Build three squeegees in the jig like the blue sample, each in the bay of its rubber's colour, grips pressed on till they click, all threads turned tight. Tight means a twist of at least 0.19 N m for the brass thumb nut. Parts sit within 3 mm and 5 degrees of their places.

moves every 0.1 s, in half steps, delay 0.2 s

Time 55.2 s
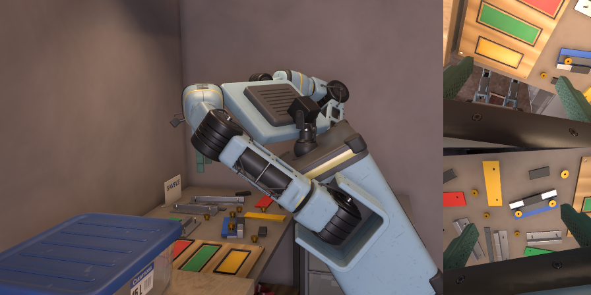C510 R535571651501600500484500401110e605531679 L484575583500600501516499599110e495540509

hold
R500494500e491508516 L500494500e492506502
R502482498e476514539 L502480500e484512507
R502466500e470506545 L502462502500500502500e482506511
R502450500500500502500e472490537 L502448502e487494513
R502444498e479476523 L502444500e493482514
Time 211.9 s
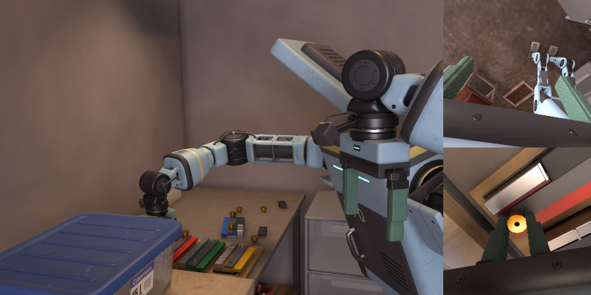C510 R450636560500600501578500562023e509566608 L552560407500600500479500598110e608541369

R500500500500606500500
R500500500500606500500
R500500500500600500500
R500500500500562500500
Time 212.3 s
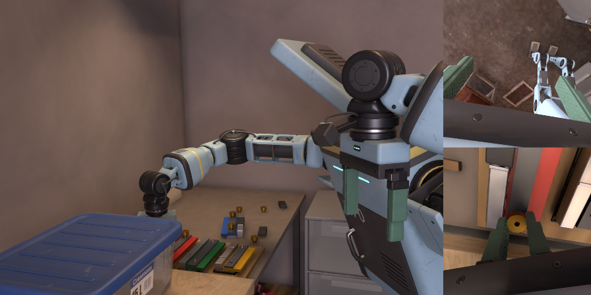C510 R450636560500600500599500488023e508565608 L552560407500600500479500598110e608541369

R500500500500524500500
hold
hold
R500500500500498500510
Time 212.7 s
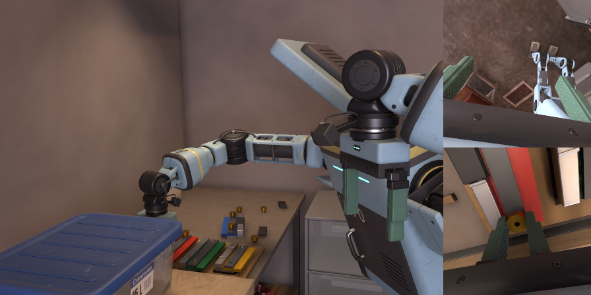C510 R450636560500600500592500461023e508565608 L552560407500600500479500598110e608541369

hold
hold
hold
R500500500500494500500
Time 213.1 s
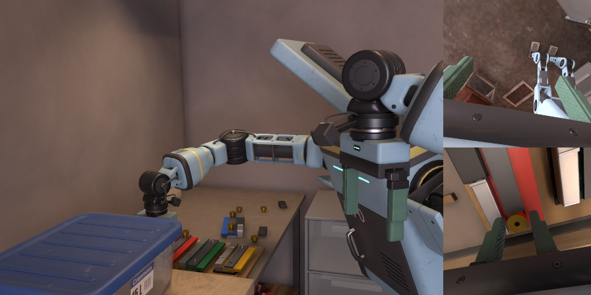C510 R450636560500600500592500462033e508565608 L552560407500600500479500598110e608541369

R500500500500456500500
R500498500500418500500
R500498500500398500500
R500500500500394500500e502498502
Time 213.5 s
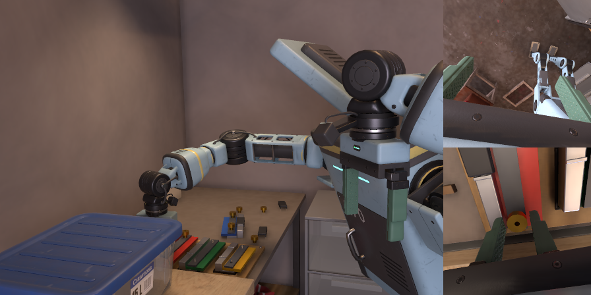C510 R450636560500600500600500491033e508565608 L552560407500600500479500598110e608541369

R500502500500394500500
R500500500500394500500
R500500500500394500500
R500500500500396500500
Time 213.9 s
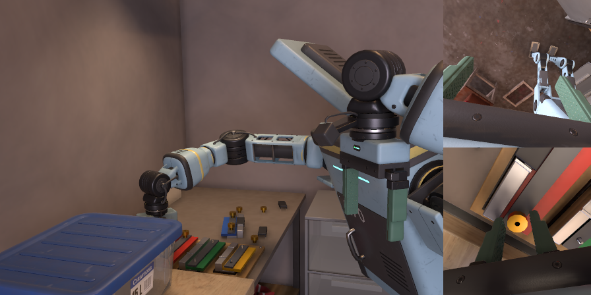C510 R450636560500600500576500565033e509565608 L552560407500600500479500598110e608541369

R500500500500394500500
R500500500500392500500e500496500
R500500500500394500500
R500498500500394500500
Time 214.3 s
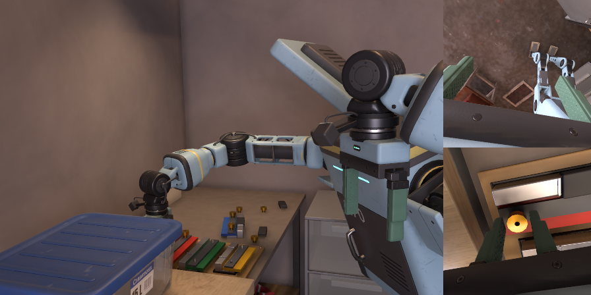C510 R450636560500600500509500600033e509566609 L552560407500600500479500598110e608541369

R500500500500394500500
R500500500500394500500
R500500500500394500500
R500500500500402500500
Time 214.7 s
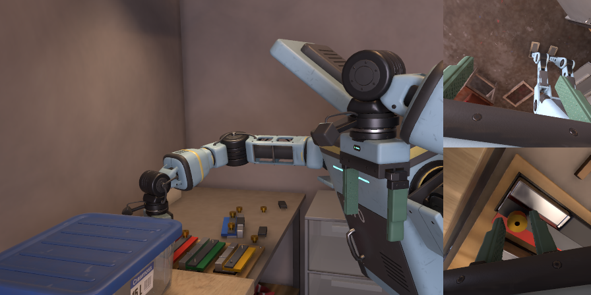C510 R450636560500600500435500576033e509567609 L552560407500600500479500598110e608541369

R500502500500438500500
R500502500500478500484
hold
hold
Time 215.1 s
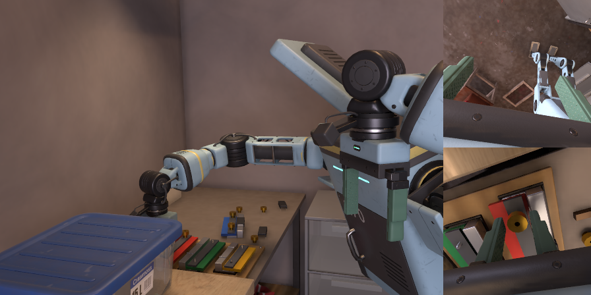C510 R450636560500600500408500539031e509567609 L552560407500600500479500598110e608541369

hold
R500500500500506500500e500492500
R500500500500544500500e500492500
R500500500500584500500
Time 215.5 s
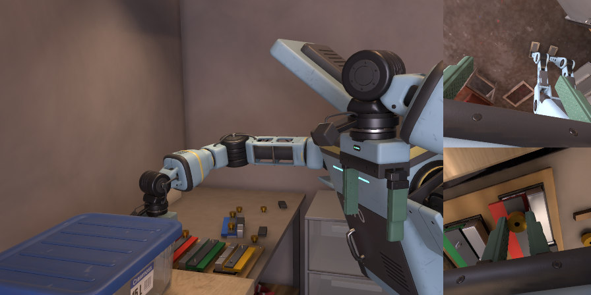C510 R450636560500600500408500540023e509567609 L552560407500600500479500598110e608541369

R500500500500602500500
R500500500500606500500
R500500500500606500500
R500500500500606502500e500492500
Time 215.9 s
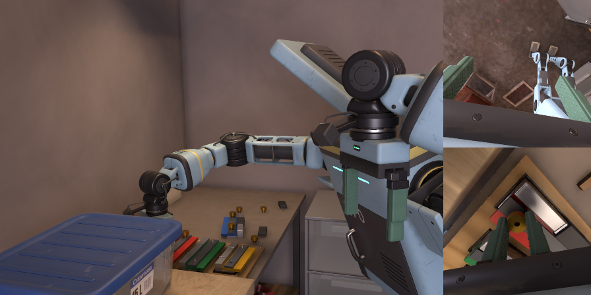C510 R450636560500600500454500589023e509567609 L552560407500600500479500598110e608541369

R500500500500606502500
R500500500500606500500
R500500500500608500500
R500500500500606500500
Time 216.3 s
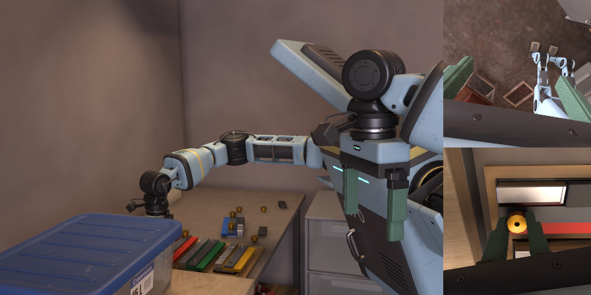C510 R450636560500600500531500595023e509566609 L552560407500600500479500598110e608541369

R500500500500606500500
R500500500500606500500e500492498
R500500500500606500500
R500500500500606502500
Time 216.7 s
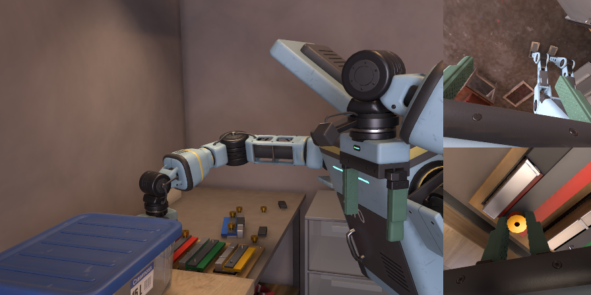C510 R450636560500600501589500546023e508565608 L552560407500600500479500598110e608541369

R500500500500606502500
R500500500498600500500
R500500500498562500500
hold
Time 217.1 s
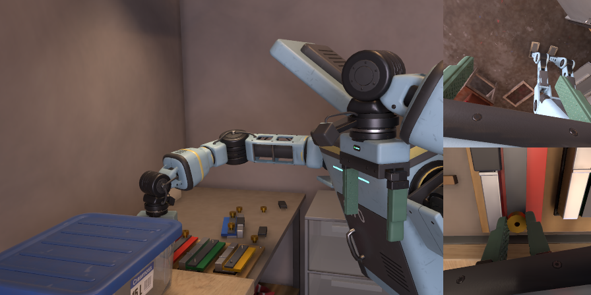C510 R450636560500600501596500471023e508565608 L552560407500600500479500598110e608541369

hold
hold
R500500500500500502510
hold
R500500500500500500500
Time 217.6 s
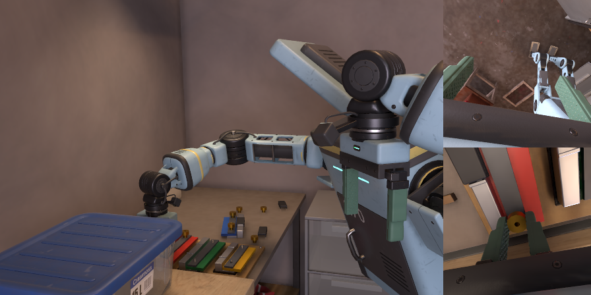C510 R450636560500600500592500462023e508565608 L552560407500600500479500598110e608541369

hold
R500500500500476500500
R500500500500436500500
R500498500500406500500e500496500
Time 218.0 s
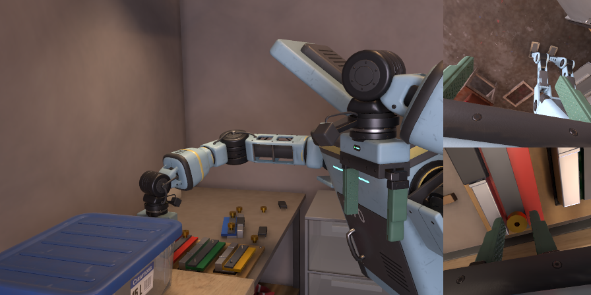C510 R450636560500600500593500463033e509565608 L552560407500600500479500598110e608541369

R500498500500396500500
R500498500500394500500
R500502500502394500500
R500500500500396500500
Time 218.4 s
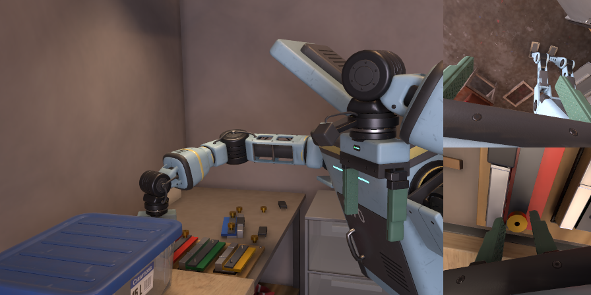C510 R450636560500600500595500530033e509565608 L552560407500600500479500598110e608541369

R500500500500394500500
R500500502500394500500e500498500
R500500500500394500500
R498498498500394500500
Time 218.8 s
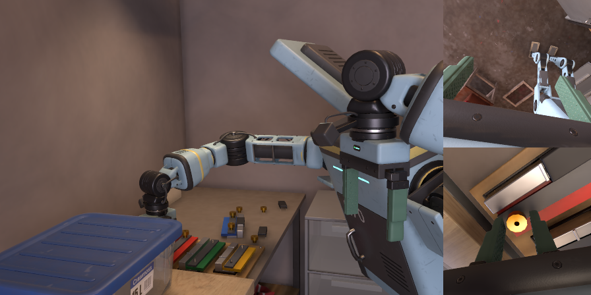C510 R450636560500600500546500589033e509566609 L552560407500600500479500598110e608541369

R500502500500392500500
R500500500500394500500
R500500500500394500500
R500500500500394500500e500496500
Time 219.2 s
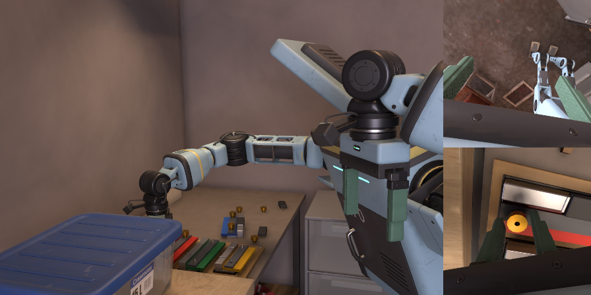C510 R450636560500600500470500595033e509567609 L552560407500600500479500598110e608541369

R500500500500394500500
R500500500500416500500
R500502500500460500500
R500502500500490500484
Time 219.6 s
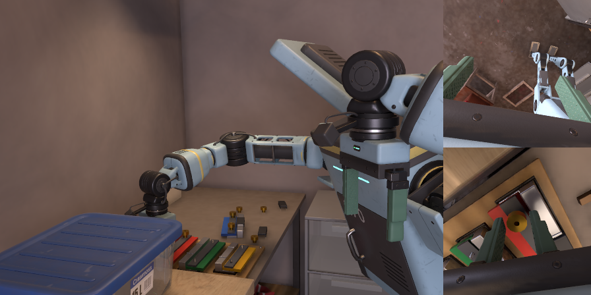C510 R450636560500600500412500548033e509567609 L552560407500600500479500598110e608541369

hold
hold
hold
R500500500500524500500
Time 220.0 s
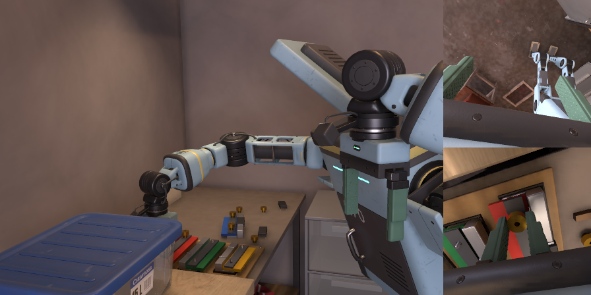C510 R450636560500600500408500539023e509567609 L552560407500600500479500598110e608541369

R500500500500566500500
R500500500500594500500
R500500500500604500500
R500500500500606500500e502494500
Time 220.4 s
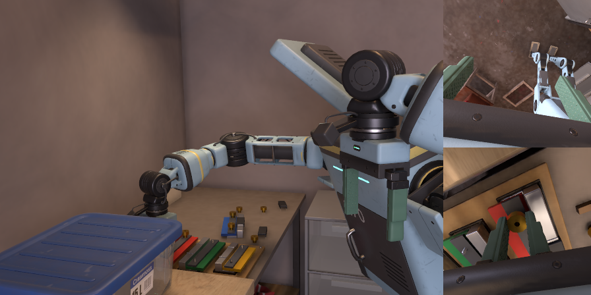C510 R450636560500600500419500558023e509567609 L552560407500600500479500598110e608541369

R500500500500606500500
R500500500500604500500
R500500500500604502500
R500500500500608502500
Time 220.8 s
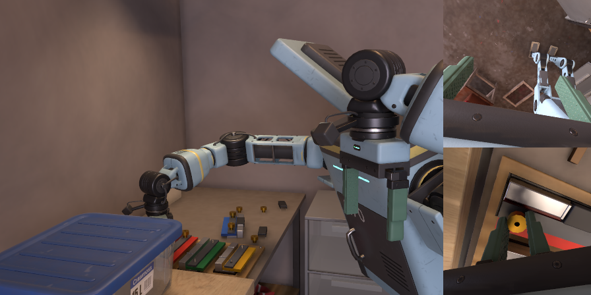C510 R450636560500600500492500600023e509566608 L552560407500600500479500598110e608541369

R500500500500608500500e498492498
R500500500500606500500
R500500500500606500500
R500500500498606500500
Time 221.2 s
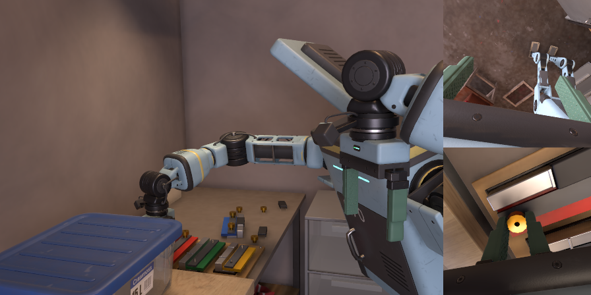C510 R450636560500600501565500576023e509565608 L552560407500600500479500598110e608541369

R500500500498606500500
R500500500500606500500
R500500500500606500500e500492498
R500500500500582500500
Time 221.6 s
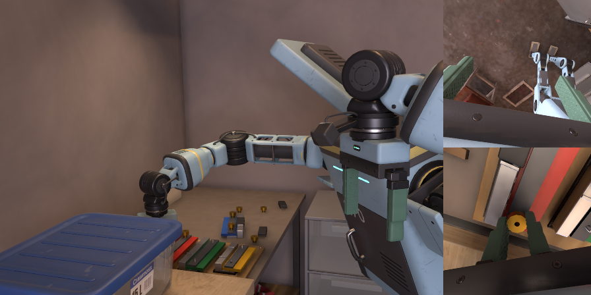C510 R450636560500600500600500508023e508565608 L552560407500600500479500598110e608541369

R500500500500542500500
hold
hold
R500500500500500500510
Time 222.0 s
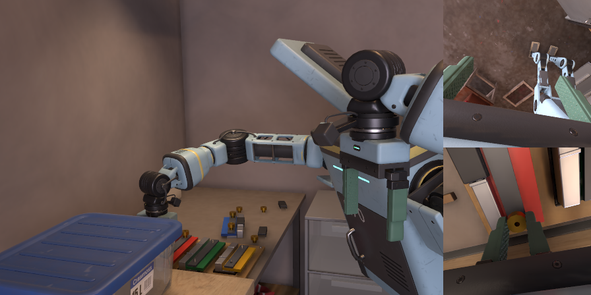C510 R450636560500600500592500461023e508564608 L552560407500600500479500598110e608541369

hold
hold
hold
R500500500500492500500
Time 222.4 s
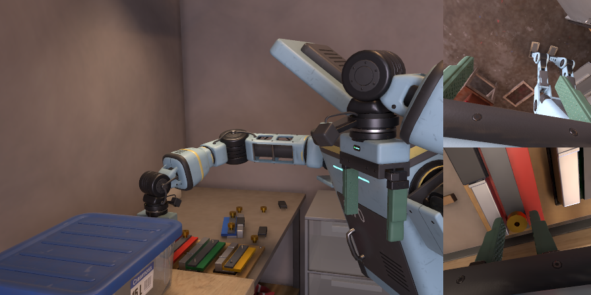C510 R450636560500600500592500461033e508564608 L552560407500600500479500598110e608541369

R500500500500456500500
R500498500500416500500
R500498500500398500500
R500500500500396500500
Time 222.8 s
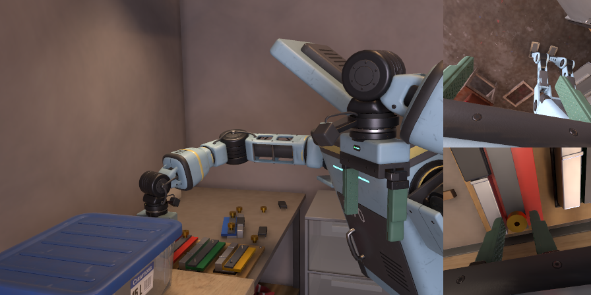C510 R450636560500600500598500482033e508565608 L552560407500600500479500598110e608541369

R500502500500396500500
R500500500500394500500e500496500
R500500500500394500500
R500498500500394500500
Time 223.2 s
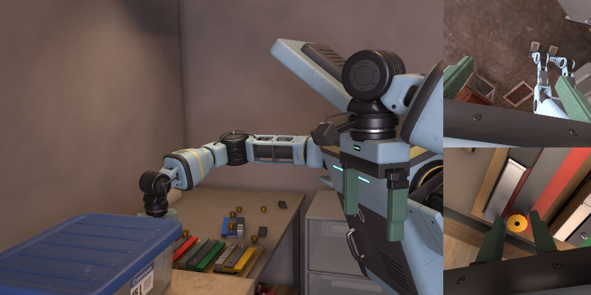C510 R450636560500600500583500556033e509566608 L552560407500600500479500598110e608541369

R500500500500394500500
R500500500500396500500
R500500500500394500500
R500500500500394500500
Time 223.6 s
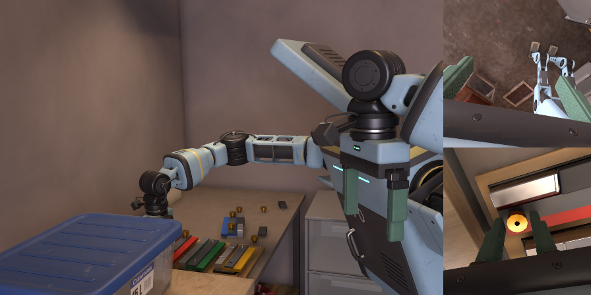C510 R450636559500600500519500598033e509566608 L552560407500600500479500598110e608541369

R500502500500394500500e500496500
R500502500500392500500
R500498500500394500500
R500498500500402500500
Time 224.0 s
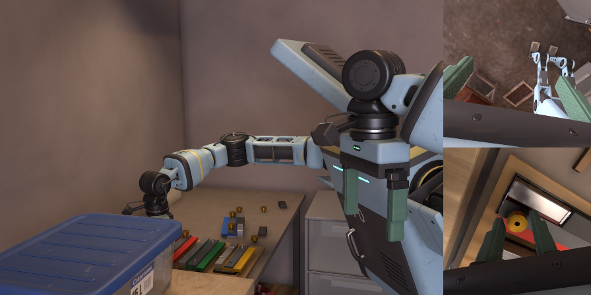C510 R450636560500600500444500583033e509566608 L552560407500600500479500598110e608541369

R500502500500436500500
R500504500500476500484
hold
R500500500
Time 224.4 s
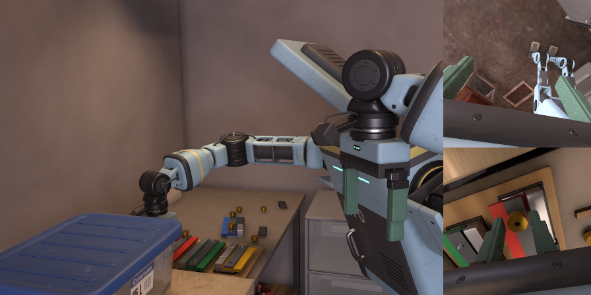C510 R450636560500600500408500539032e509567609 L552560407500600500479500598110e608541369

hold
R500500500500508500500
R500500500500544500500
R500500500500584500500
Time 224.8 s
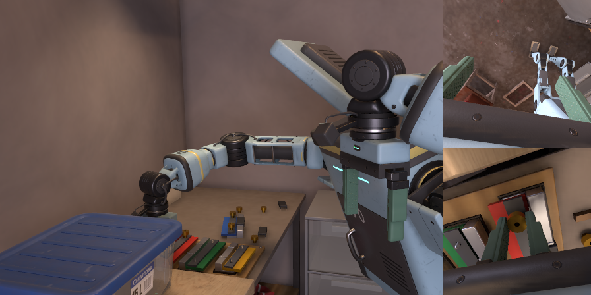C510 R450636560500600500408500539023e509567609 L552560407500600500479500598110e608541369

R500500500500602500500e502494500
R500500500500606502500
R500500500500604502500
R500500500500604500500
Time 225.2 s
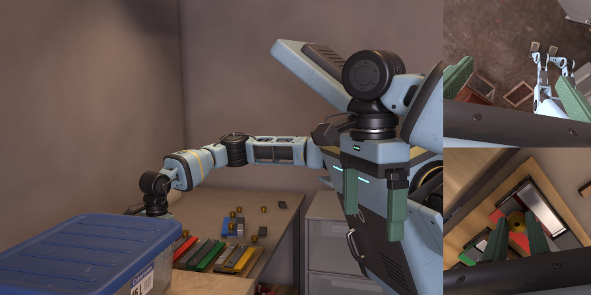C510 R450636560500600500446500584023e509566609 L552560407500600500479500598110e608541369

R500500500500606500500
R500500500500608500500e500492500
R500500500500608500500
R500500500500606500500
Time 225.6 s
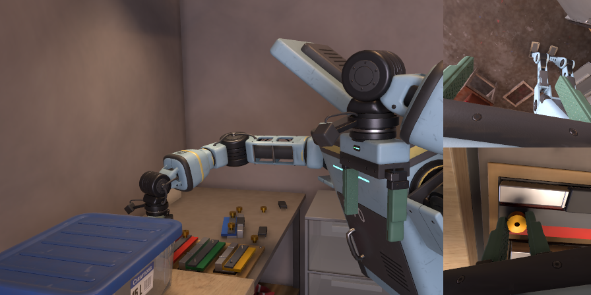C510 R450636560500600500521500598023e509566608 L552560407500600500479500598110e608541369

R500500500500606500500
R500500500500606502500
R500500500500604502500
R500500500500606500500e500492498
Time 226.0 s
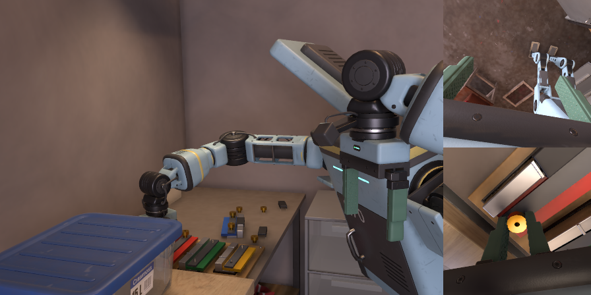C510 R450636560500600501584500554023e508566608 L552560407500600500479500598110e608541369

R500500500498606500500
R500500500500600502500
R500500500500562502500
R500500500500524500500
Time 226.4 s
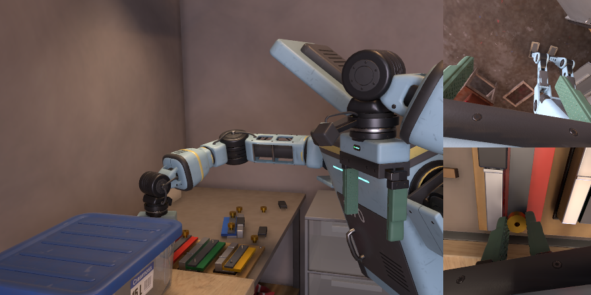C510 R450636560500600500598500480023e508565608 L552560407500600500479500598110e608541369

hold
hold
R500500500500500500510
hold
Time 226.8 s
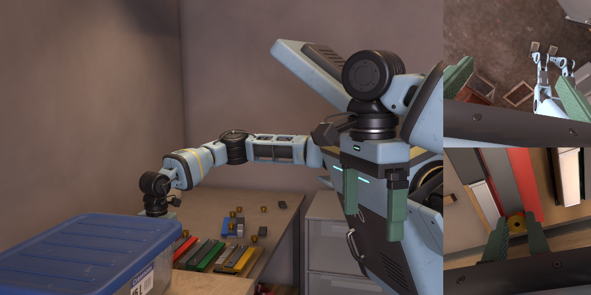C510 R450636560500600501592500461023e508565608 L552560407500600500479500598110e608541369

hold
hold
R500500500500492500500
R500498500500456500500
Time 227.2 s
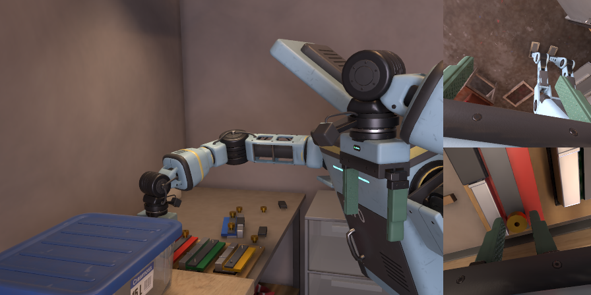C510 R450636560500600501592500461033e508565608 L552560407500600500479500598110e608541369

R500498500500416500500
R500500500500398500500
R500500500500396500500
R500500500500394500500e500496500
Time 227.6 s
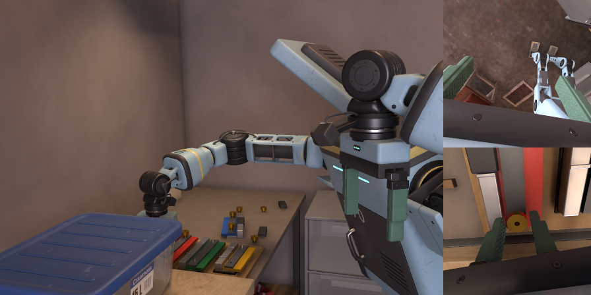C510 R450636560500600500600500502033e508566608 L552560407500600500479500598110e608541369

R500500500500394500500
R500498500500394500500
R500500500500394500500
R500500500500392500500
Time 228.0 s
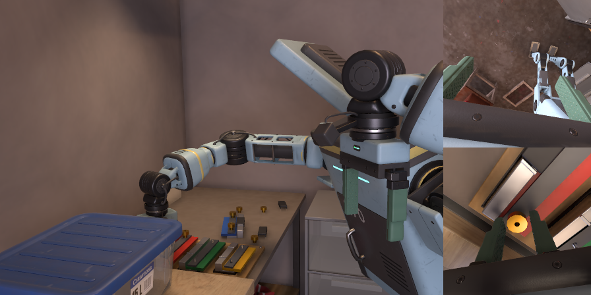C510 R450636559500600500570500571033e509566608 L552560407500600500479500598110e608541369

R500500500500394500500
R500500500500396500500
R500500500500394500500e500496500
R500500500500394500500
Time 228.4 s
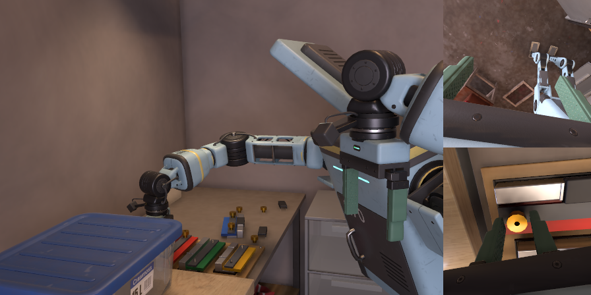C510 R450636560500600500499500600033e509567609 L552560407500600500479500598110e608541369

R500500500500394500500
R500500500500394500500
R500500500500402500500
R500502500500438500500
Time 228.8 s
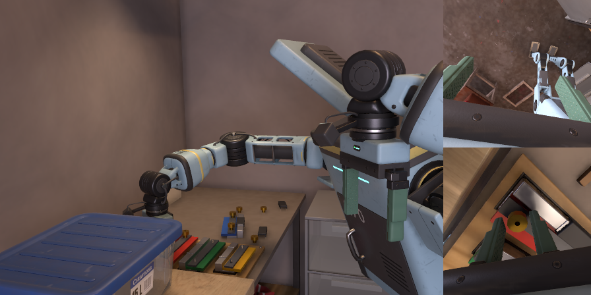C510 R450636560500600500429500570033e509567609 L552560407500600500479500598110e608541369

R500502500500478500484
R500502500500496500500
hold
R500500500
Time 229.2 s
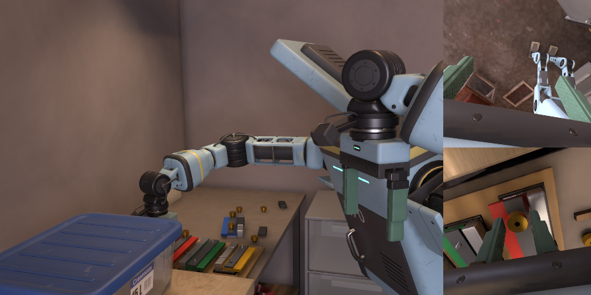C510 R450636560500600500408500539025e509567609 L552560407500600500479500598110e608541369

R500500500500508500500
R500500500500546500500
R500500500500588500500e500492498
R500500500500608500500
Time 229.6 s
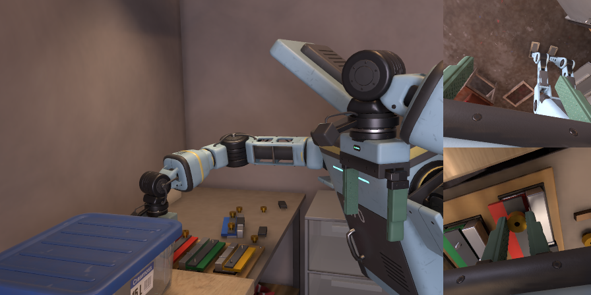C510 R450636560500600500408500540023e509567609 L552560407500600500479500598110e608541369

R500500500500610500500
R500500500500612500500
R500500500500612502500
R500500500500612502500
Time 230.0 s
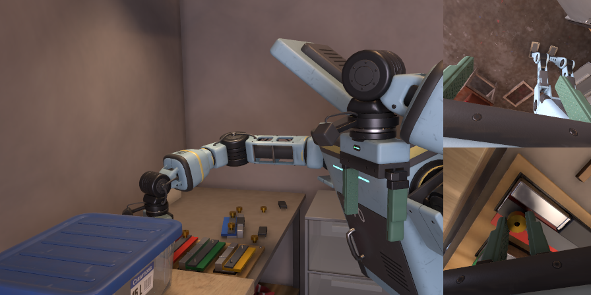C510 R450636560500600500467500595023e509567608 L552560407500600500479500598110e608541369

R500500500500612500500e498492498
R500500500500612500500
R500500500500612500500
R500500500498612500500
